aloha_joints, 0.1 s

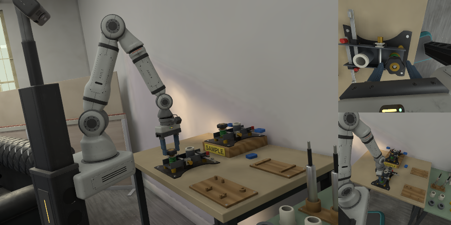R joints 45 16 144 -1 20 -122, 279 -220 91, 0 0 -100, -98 22 0, 62. Torso joints 544. Base. Camera -601 -961 417, 77 63 -13, 61 -78 -14
[0.785, 0.280, 2.508, -0.011, 0.353, -2.125, 0.57, 0.544, 0.000, 0.000, 0.000]

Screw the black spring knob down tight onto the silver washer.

[0.787, 0.279, 2.508, -0.008, 0.355, -2.273, 0.20, 0.544, 0.000, 0.000, 0.000]
